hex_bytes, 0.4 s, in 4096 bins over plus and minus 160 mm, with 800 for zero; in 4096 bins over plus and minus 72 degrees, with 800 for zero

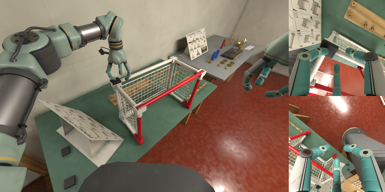R 349 232 279, 0 100 0, -57 0 -82, 41, tips 0 -29 147, 25 15 147, -25 14 146. L -128 363 525, -2 100 -2, -10 2 99, 53, tips 0 35 146, 29 -16 145, -31 -18 147. Base. Head 3 44. Camera 715, 0 70 72, 100 0 0

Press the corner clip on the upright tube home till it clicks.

800800800800800800B5880080080080080080080080080080480A80480080A7FE9CA8008008008007F3806800800800800800800800800
